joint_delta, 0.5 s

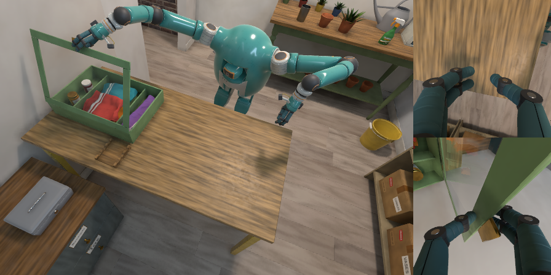R joints 117 85 -72 71 54 -65 6, 704 -557 437, 77 -48 -42, 63 41 66, 18, tips 0 -18 146, 12 17 147, -12 17 147. L joints 96 118 -62 125 -65 75 -136, 391 363 223, 21 -17 -96, -96 -22 -17, 25, tips 0 22 146, 12 -20 147, -12 -21 146. Torso joints 419. Base. Camera 1223 300 1021, -54 -21 -81, -47 88 9

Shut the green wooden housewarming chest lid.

R514475478463504523491499t500500500i500500500m500500500 L500501500500500500500501t500500500i500499500m500500501 B492507492
